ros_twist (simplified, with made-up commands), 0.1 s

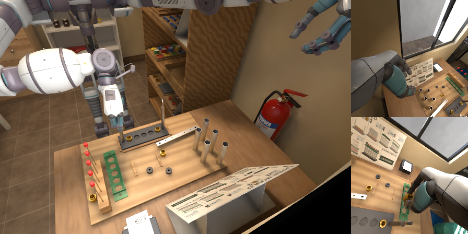R 584 13 230, -1 -1 -100, 97 -23 -1, 9, tips 21 37 153, 23 78 155, 9 55 79. L 809 542 595, -26 -47 -85, -96 20 18, 42, tips 22 -27 153, 30 -89 155, 6 -89 154. Base. Camera 1145 -17 807, -63 32 -71, 41 91 4

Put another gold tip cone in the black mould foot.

right_twist: {linear: {x: -0.129, y: 0.131, z: -0.105}, angular: {x: -0.06, y: -0.01, z: -0.30}}
right_gripper: {position: 0.000}
right_thumb: {thumb_x: 0.000, thumb_y: 0.000, thumb_z: 0.000}
right_index: {index_x: 0.000, index_y: 0.000, index_z: 0.000}
right_middle: {middle_x: 0.000, middle_y: 0.000, middle_z: 0.000}
left_twist: {linear: {x: 0.000, y: 0.000, z: 0.000}, angular: {x: 0.00, y: 0.00, z: 0.00}}
left_gripper: {position: 0.042}
left_thumb: {thumb_x: 0.000, thumb_y: 0.000, thumb_z: 0.000}
left_index: {index_x: 0.000, index_y: 0.000, index_z: 0.000}
left_middle: {middle_x: 0.000, middle_y: 0.000, middle_z: 0.000}
cmd_vel: {linear: {x: 0.000, y: 0.000}, angular: {z: 0.00}}
